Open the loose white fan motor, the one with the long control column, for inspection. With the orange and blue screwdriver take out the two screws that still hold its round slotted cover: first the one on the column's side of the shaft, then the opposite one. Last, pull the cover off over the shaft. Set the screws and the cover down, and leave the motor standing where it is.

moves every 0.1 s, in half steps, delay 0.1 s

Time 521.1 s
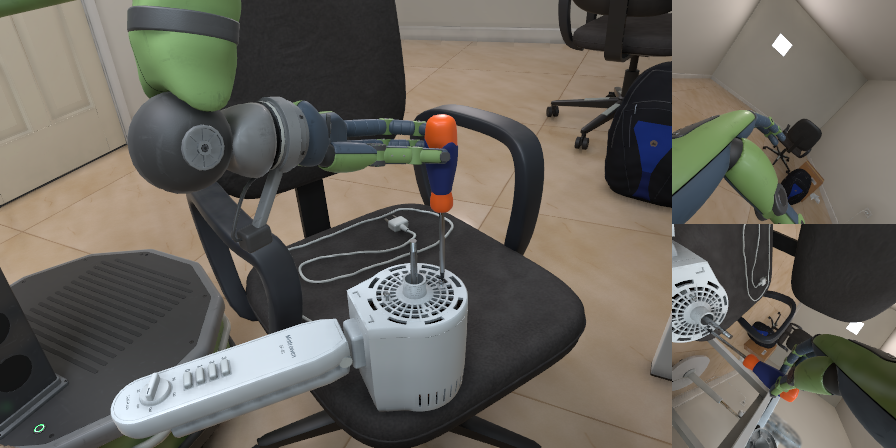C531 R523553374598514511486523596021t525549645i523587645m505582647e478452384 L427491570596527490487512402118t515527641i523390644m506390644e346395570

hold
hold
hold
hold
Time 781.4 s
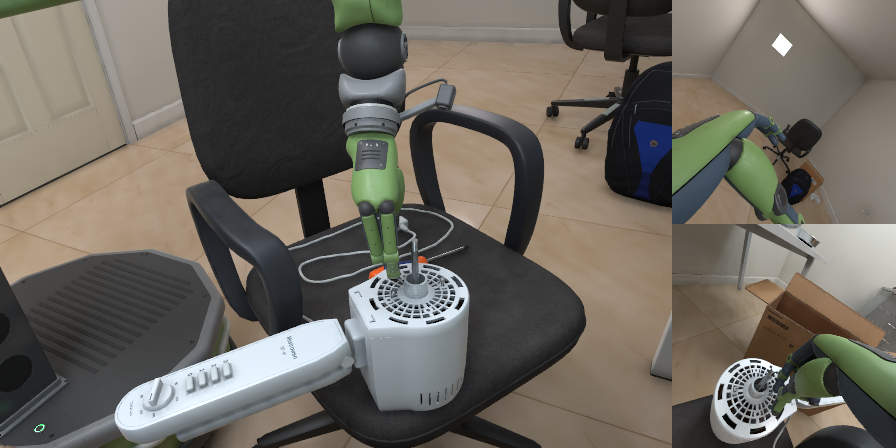C531 R509593382503600498479499402000t514529646i523554644m499533582e493444409 L428491570596527490487512402118t515527641i523390644m506390644e346395570

hold
hold
hold
Ri499500500
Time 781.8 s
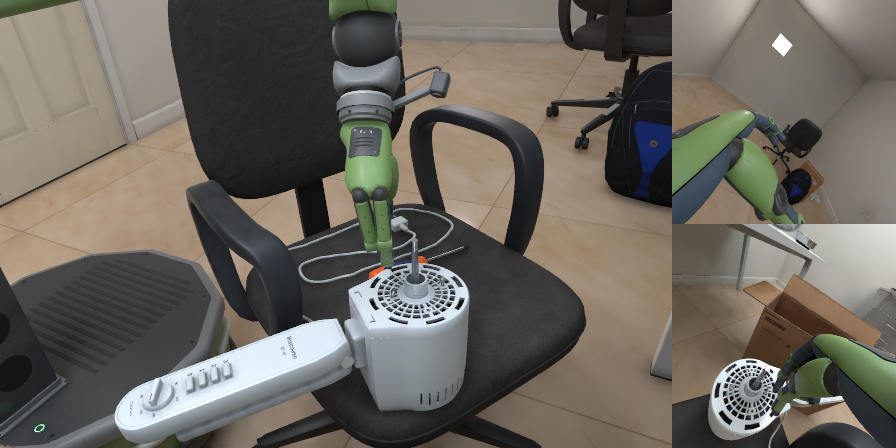C531 R508589383503600498479499402000t514530646i523554644m499533582e493441408 L428491570596527490487512402118t515527641i523390644m506390644e346395570

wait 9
Rm500500501
hold
hold
hold
hold
hold
hold
hold
hold
Ri499499500
hold
hold
R498490499t499497500i499503499m500501501
R498482499
R498470499
R498466499
R498462499
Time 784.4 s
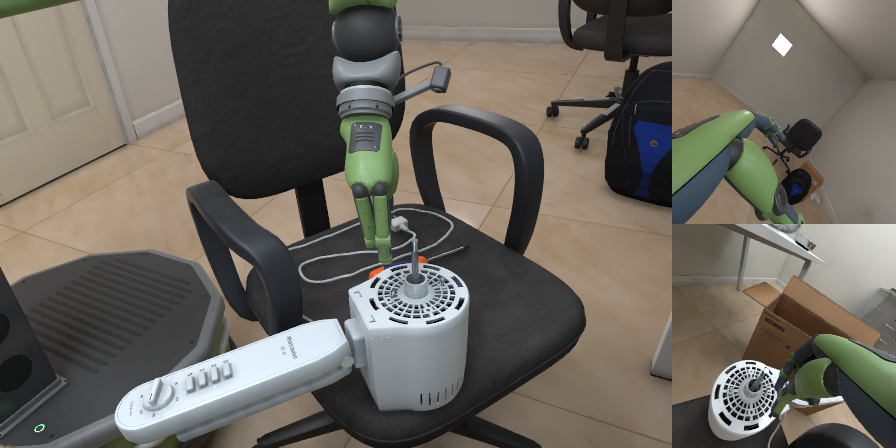C531 R508587383503600498479499402002t513528646i522558644m499533582e492439408 L428491570596527490487512402118t515527641i523390644m506390644e346395570

R498462499
R498464499
R497470501
R498478499
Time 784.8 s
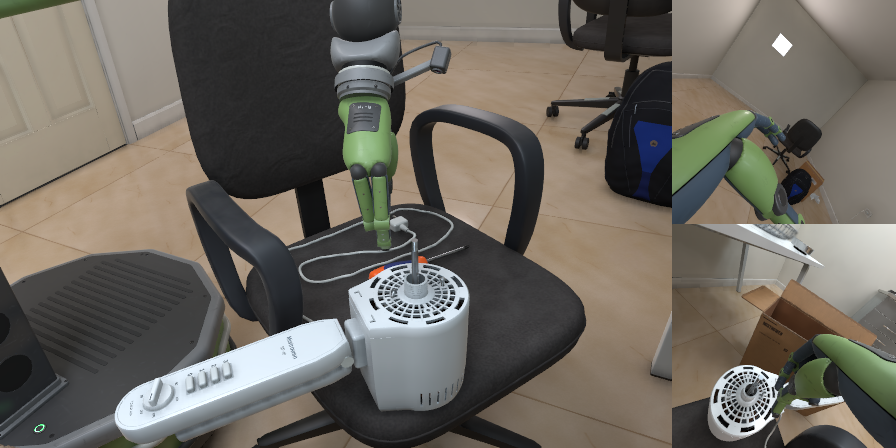C531 R508582383503600498479499402003t513527646i522558644m499533582e491434409 L428491570596527490487512402118t515527641i523390644m506390644e346395570

hold
hold
hold
hold
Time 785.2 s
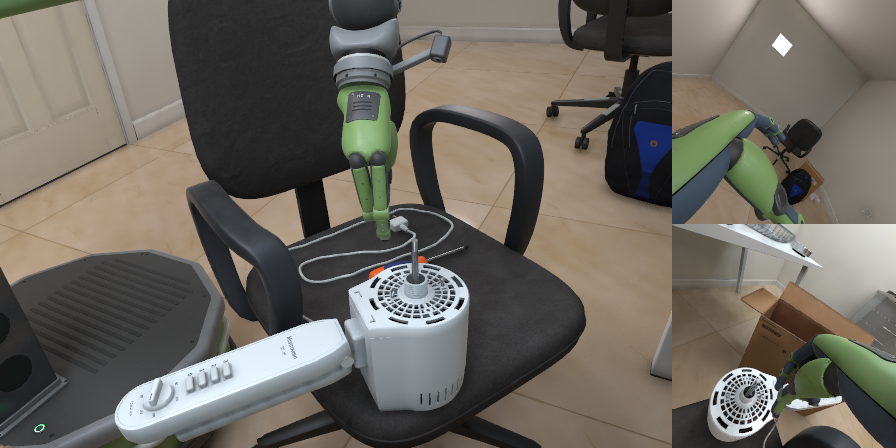C531 R508579383503600498479499402003t513527646i522558644m499533582e491431409 L428491570596527490487512402118t515527641i523390644m506390644e346395570

hold
R498490499t500502500i500502500m501501501
R498484499t500504500i499500500
R498482499
Rt499504500i499500500
hold
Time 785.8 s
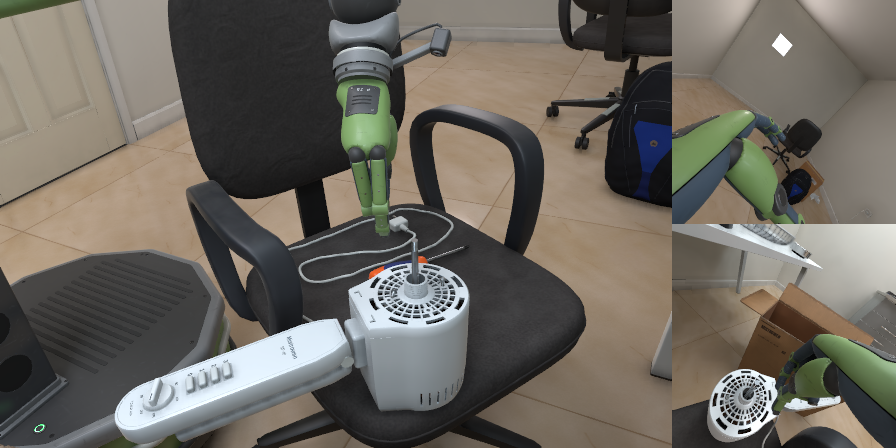C531 R508577383503600498479499402000t514531646i521559644m500533582e490430409 L428491570596527490487512402118t515527641i523390644m506390644e346395570

Ri500499500
Rt500502499i500499500
hold
Rt499503500i499499500
Rt499504500
R498490499t499502500i499501499m500500499
R498478499t500502500i500500499m500500498
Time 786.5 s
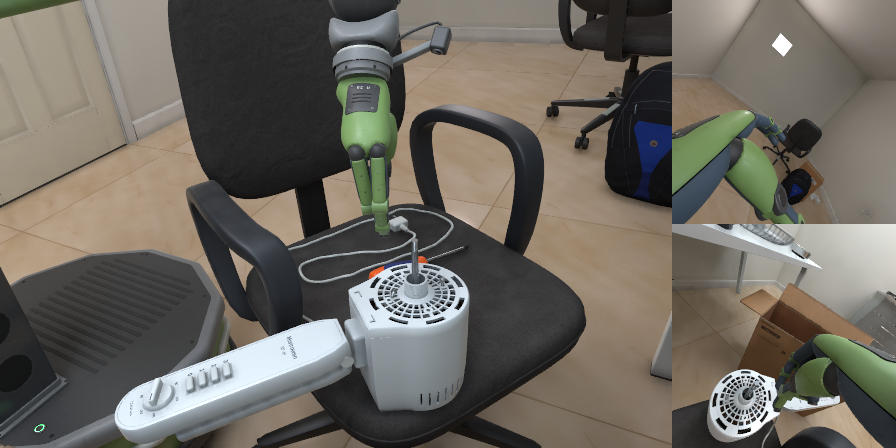C531 R508577383503600498479499402000t513534646i521560645m500533582e490429409 L428491570596527490487512402118t515527641i523390644m506390644e346395570

R498472499t500502499i500499499m500500501
Ri499500500
R497488501
hold
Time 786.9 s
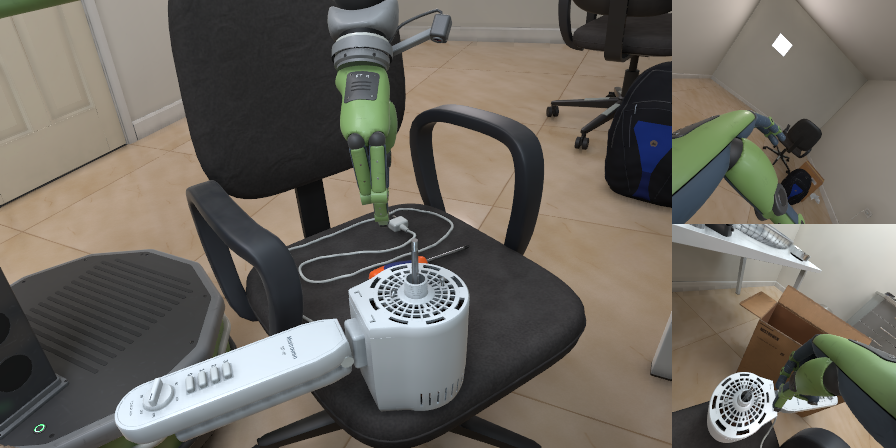C531 R508574383503600498479499402000t514535646i521560644m500533582e489426410 L428491570596527490487512402118t515527641i523390644m506390644e346395570

hold
Rt499501500i499503500
Rt499503500i499501499m500500499
Ri500500499m500500497
R496494500
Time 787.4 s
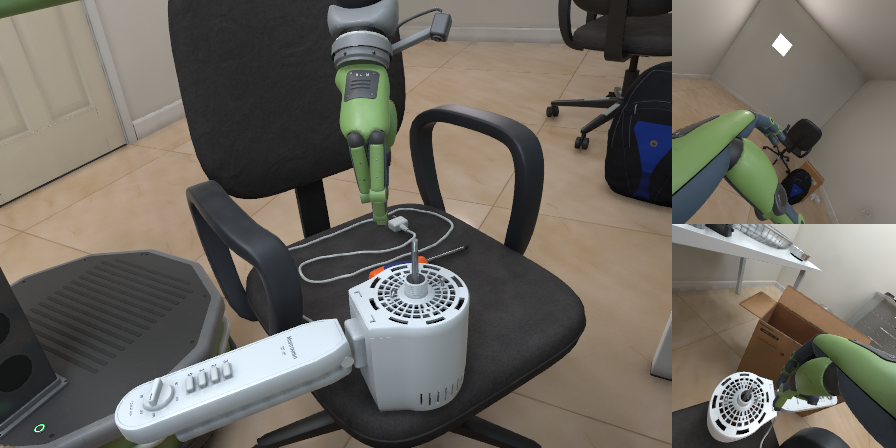C531 R508574383503600498479499402000t514536646i520563643m500533582e489426410 L428491570596527490487512402118t515527641i523390644m506390644e346395570

R491480505500502500500i500499500m500500497
R485466508500506500500m500500497
R483456512500508500500i499500500e485462499
R481458511500508500500m500500497
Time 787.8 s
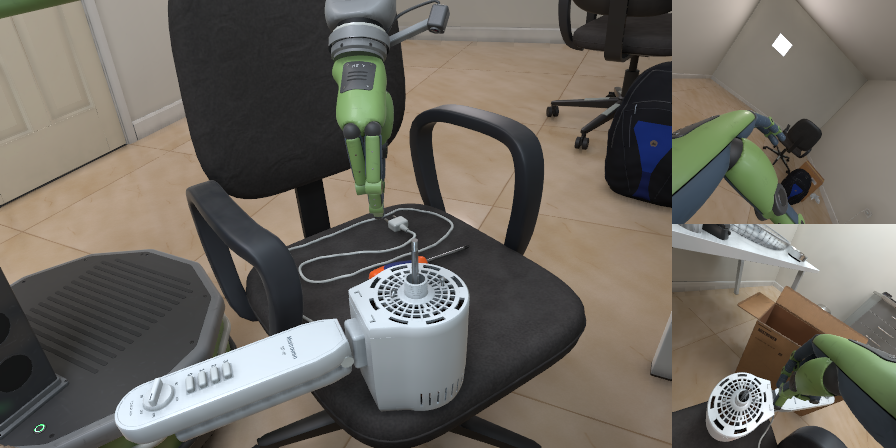C531 R507572384503600498478499402000t514537646i520562643m500534579e489424410 L428491570596527490487512402118t515527641i523390644m506390644e346395570

R488470507i499500500
Rm499500497
Ri499499500
Ri499499500
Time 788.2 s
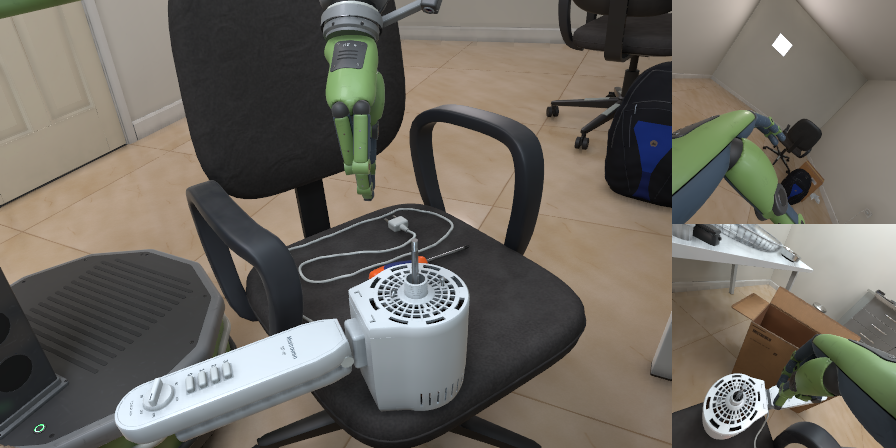C531 R505566385503600498475498403000t514537646i519562643m500534576e487419410 L428491570596527490487512402118t515527641i523390644m506390644e345395570

Rm500500499
Ri499500500
Ri499500500
Ri499500500
hold
hold
Ri499499500
hold
hold
R498494499i499499500
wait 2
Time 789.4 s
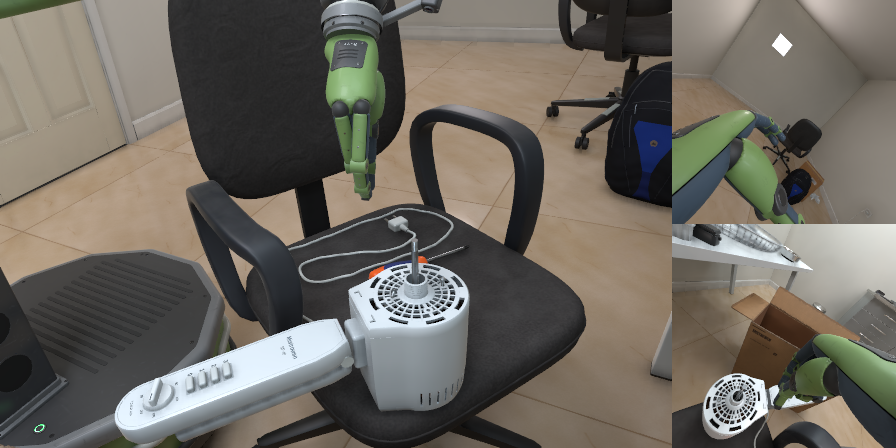C531 R505566385503600498475498403000t514537646i517562644m500534575e487419410 L428491570596527490487512402118t515527641i523390644m506390644e345395570

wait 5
R497500501502498501500
R499502502504494502500
R502506505507488504500
R504510506511480505500
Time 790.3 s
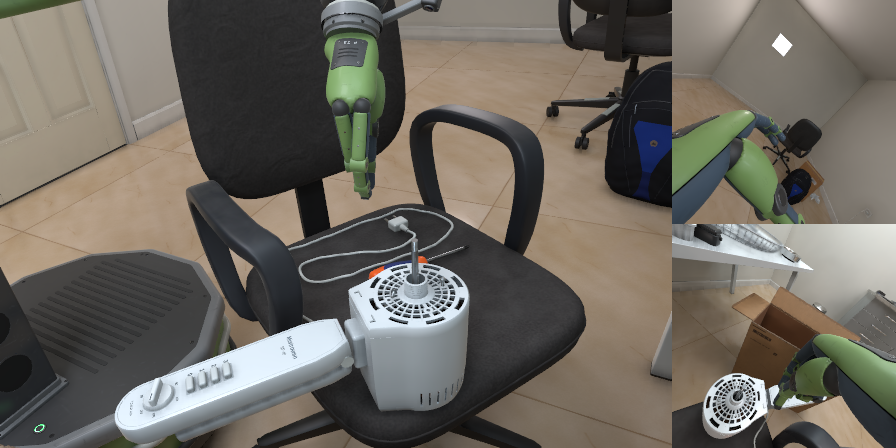C531 R505566385502600498475499403000t514537646i517563644m500534575e487419410 L428491570596527490487512402118t515527641i523390644m506390644e345395570

R505514509516474508500
R506516510518468509500e493506479
R507518512522462511500e492508476
R506518514523456511500e489506472
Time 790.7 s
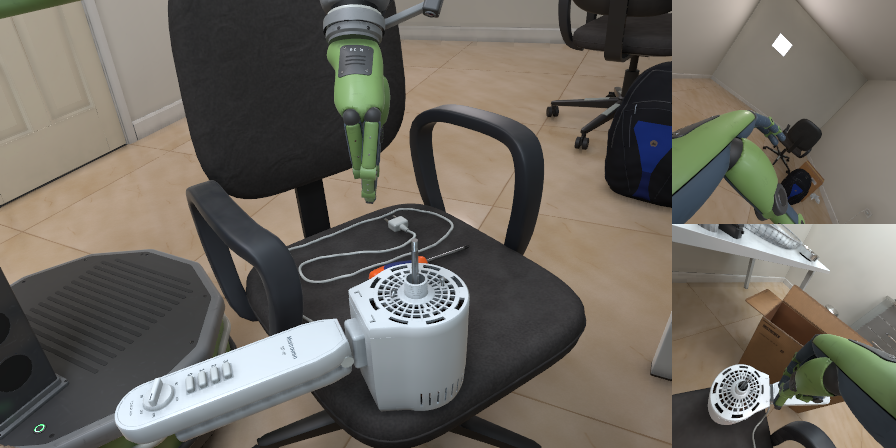C531 R506568387498600506488505401000t514537646i517563644m500534575e486419408 L428491570596527490487512402118t515527641i523390644m506390644e345395570

R507520517525448512500e489508472
R506518516527442513500e486508469
R506518516528436511500e484508465
R506516516528430511500e483508463
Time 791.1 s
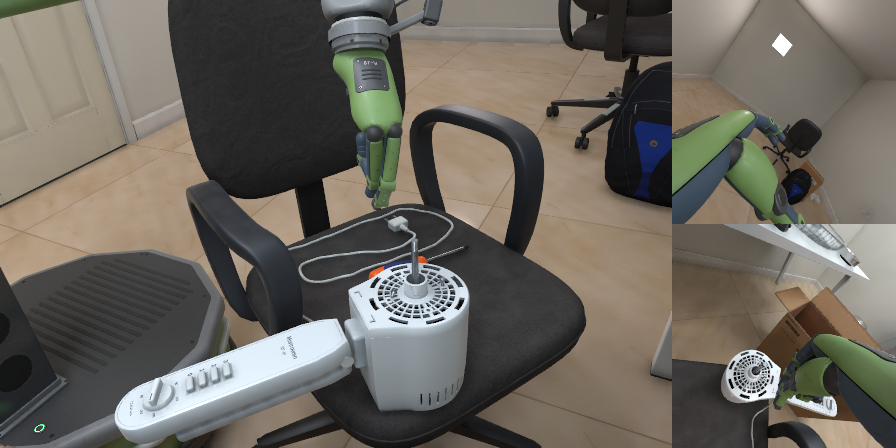C531 R507572390488598517513518403000t514537646i517563644m500534575e484420404 L428491570596527490487512402118t515527641i523390644m506390644e346395570

R504514515529424510500e481508462
R502510514528418507500e479508461
R497508510527414504500e477508460
R496504507526412502500e475508459
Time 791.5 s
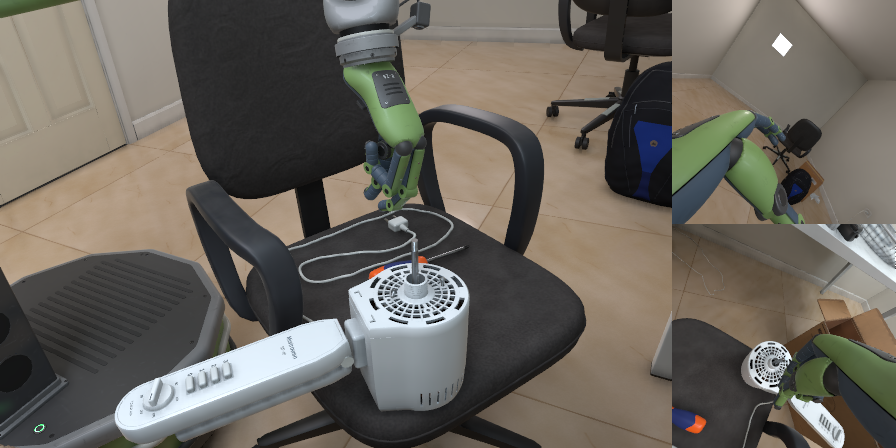C531 R507574393475594523543532416000t514537646i517563644m500534575e482421398 L428491570596527490487512402118t515527641i523390644m506390644e346395570

R496500505525408499500m501500500e473508456
R494498499523406494500
R493494496522404491500
R491492491520404487500
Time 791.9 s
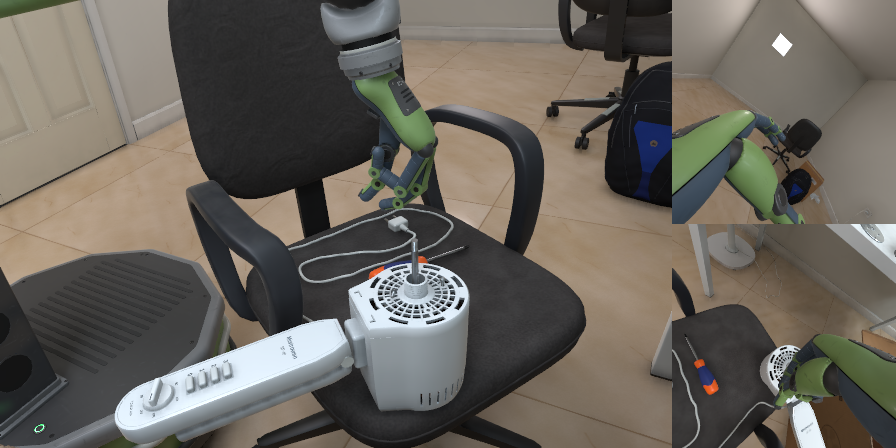C531 R506575394461590520579543457000t514538646i516563644m501534575e478422392 L428491570596527490487512402118t515527641i523390644m506390644e346395570

R491490491517404484500e468506460
R488490488516404481500e465506458
R489488486513406478500e467506462
R490486484512410475500e468506465
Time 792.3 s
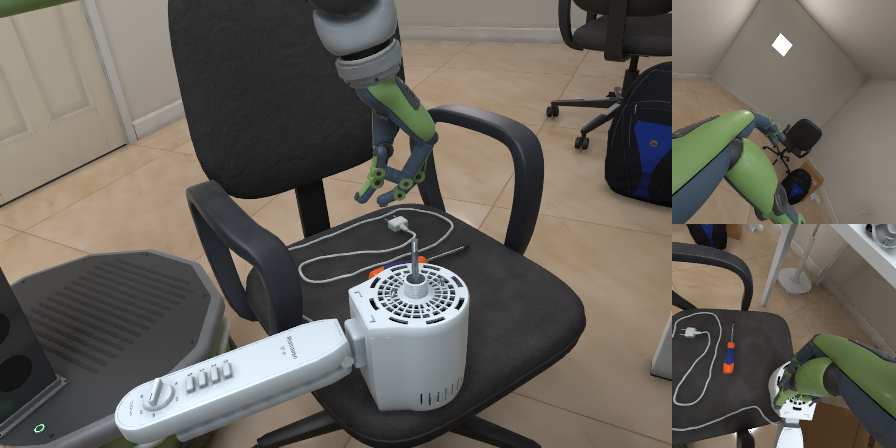C531 R505574392461592508592539508000t514538646i516563644m501534575e473423385 L428492570596527490487512402118t515527641i523390644m506390644e346395570

R490484484511414472500e467502466
R491482482510418471500e469506467
R491482482508422470500e468504469
R491480482508426470500e471504473
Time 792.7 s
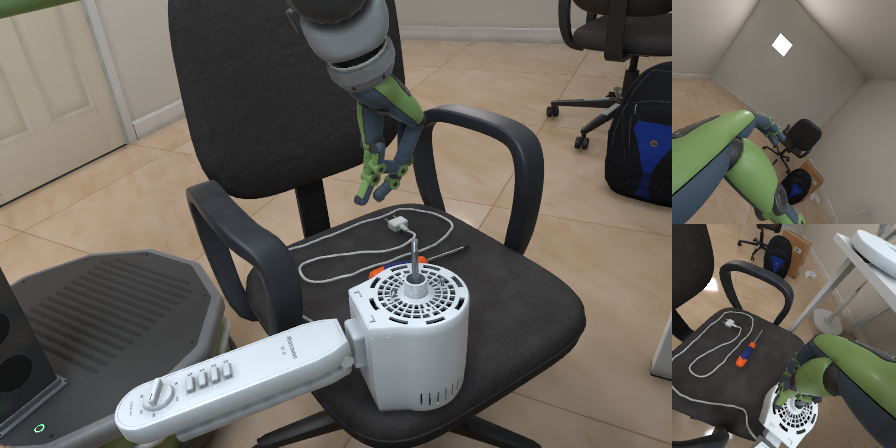C531 R504572389473596497581524553000t514538646i516563644m501534575e467424380 L428491570596527490487512402118t515527641i523390644m506390644e345395570

R490482484508432470500e472502475
R491482487508438470500e476504477
R490482488505446471500
R492484489503452475500
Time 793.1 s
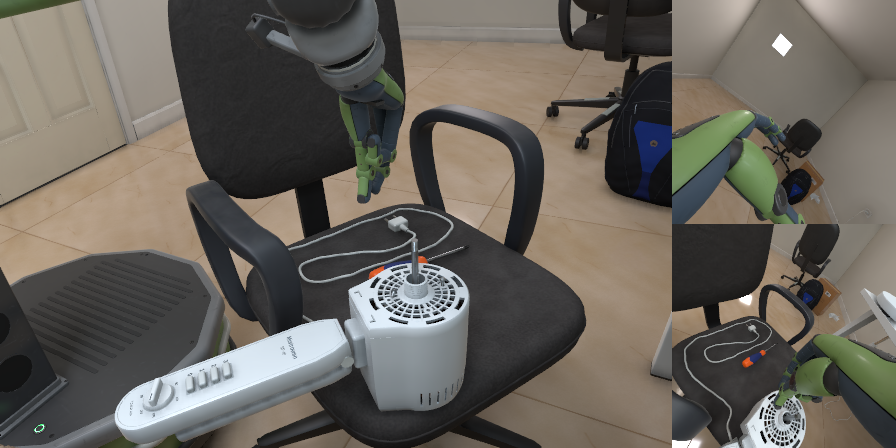C531 R504569387491599494558510581000t514538646i516563644m501534575e463424375 L428491570596527490487512402118t515527641i523390644m506390644e346395570

R493484492504458478500
R493486492504464482500
R494488495503472484500e490502493
R494490495502480487500
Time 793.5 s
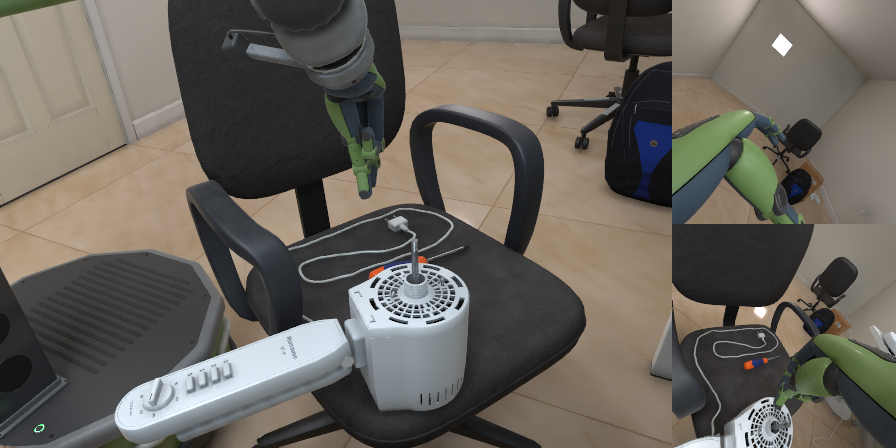C531 R504567385504600495539503592000t514538646i516563644m501534575e459424372 L427491570596527490487512402118t515527641i523390644m506390644e346395570

R497492496502486492500
R496494498
R498496499501496498500
hold
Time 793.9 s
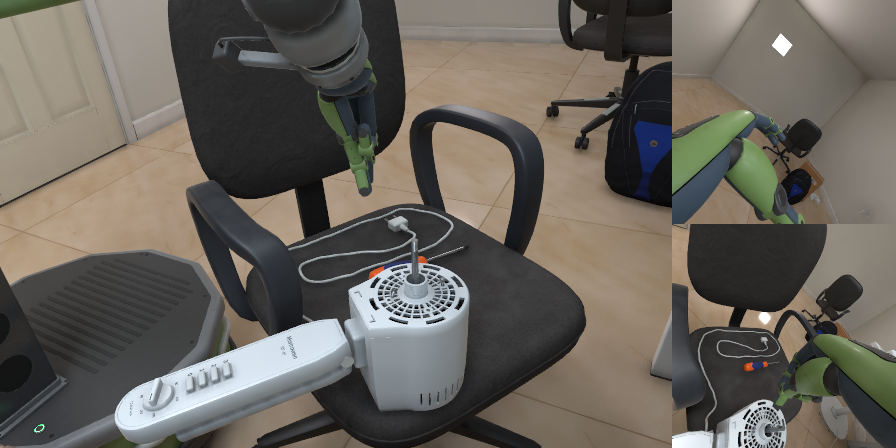C531 R504566385511599498527499596000t514538646i516563644m501534575e458424372 L427491570596527490487512402118t515527641i523390644m506390644e345395570

hold
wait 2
R504520497
R507538495
R507538495
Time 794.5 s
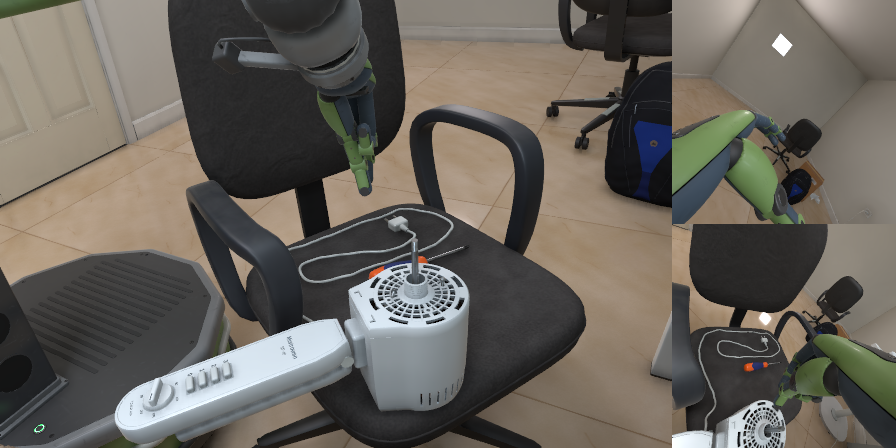C531 R504566385512599498527499596000t514538646i516563644m501534575e458425371 L427491570596527490487512402118t515527641i523390644m506390644e345395570

hold
R499506497498500499500
hold
hold
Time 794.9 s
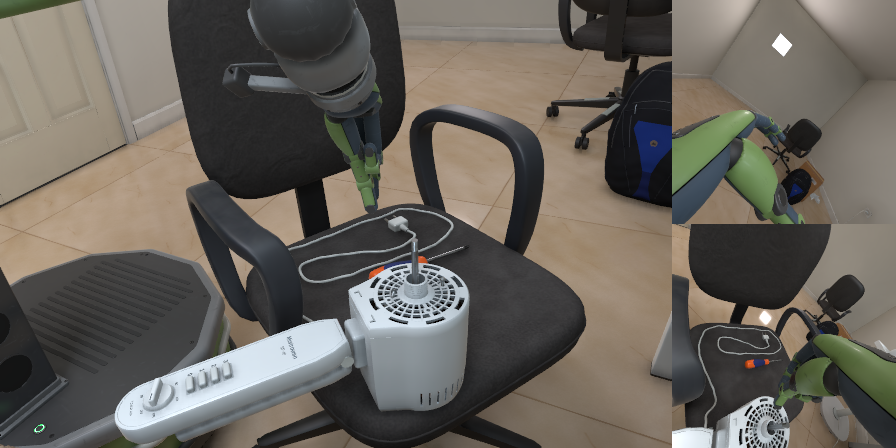C531 R505571384512599498527499596000t514538646i516563644m501534575e459430371 L428491570596527490487512402118t515527641i523390644m506390644e345395570

hold
hold
R504522497
R509542495m499500500
R509542495
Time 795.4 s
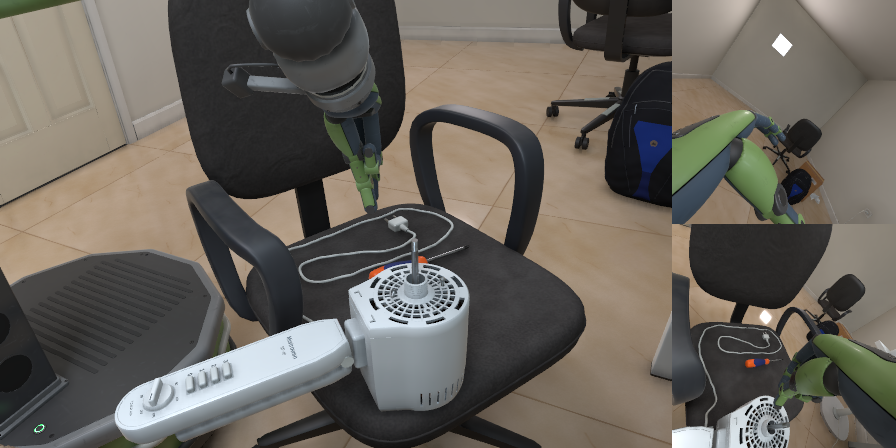C531 R505572384512599497527499596000t514538646i516563644m501534575e459430370 L427491570596527490487512402118t515527641i523390644m506390644e345395570

hold
R503508499
hold
hold
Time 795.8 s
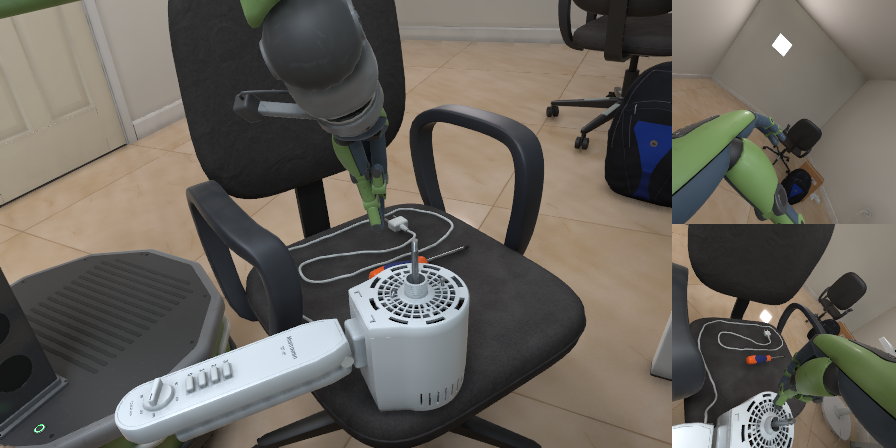C531 R507577383512599498527499596000t514538646i516562644m500534575e460435370 L428491570596527490487512402118t515527641i523390644m506390644e345395570

R497498501
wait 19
Rm501500500
hold
hold
R503510499
R506524496
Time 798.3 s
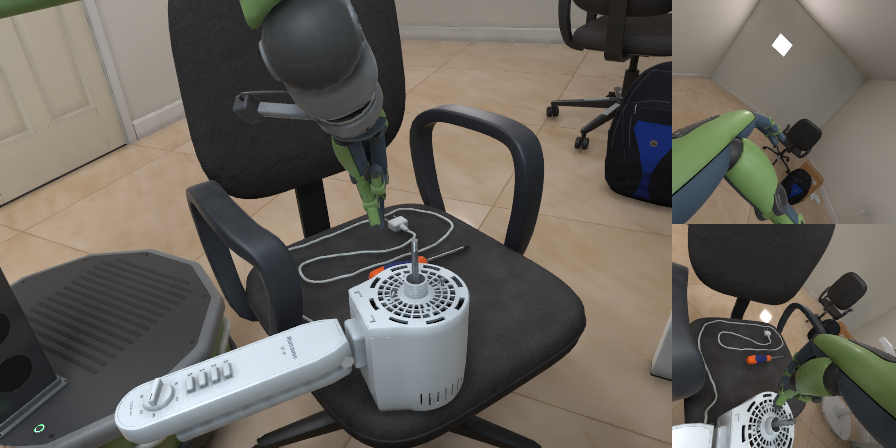C531 R506578383512599497527499596000t514538646i516562644m501534575e460435370 L428491570596527490487512402118t515527641i523390644m506390644e345395570

R508528497
hold
hold
hold
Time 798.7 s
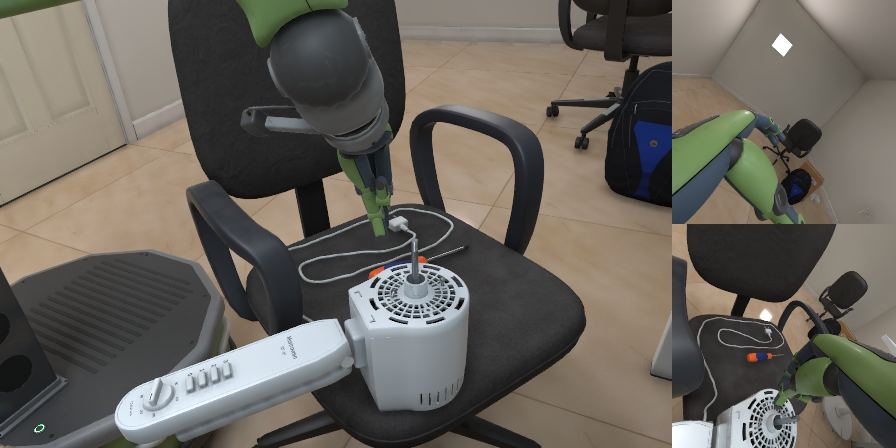C531 R508581383512599498527499596000t514538646i516562644m501534575e461439369 L428491569596527490487512402118t515527641i523390644m506390644e345395570

hold
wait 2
R501508498
R504516497
R504516497t500501500
